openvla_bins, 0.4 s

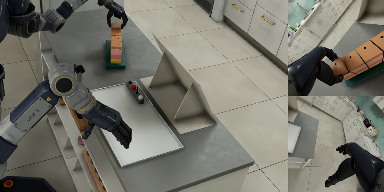R -108 118 1099, -10 77 63, 100 7 6, 96, tips 15 -12 123, 21 106 124, 4 106 125, -13 107 122, -28 104 102. L -148 -379 2057, -9 77 63, -99 -2 -12, 47, tips 15 -15 124, 24 -77 125, 7 -77 125, -10 -43 56, -22 -42 51. Base. Camera 1151, 9 -77 -63

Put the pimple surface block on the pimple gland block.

128 128 128 128 128 128 255 128 128 128 128 128 128 128 128 128 128 128 128 128 128 128 127 136 134 129 128 129 85 128 128 128 128 128 128 128 128 128 128 128 128 128 128 128 128 128 128
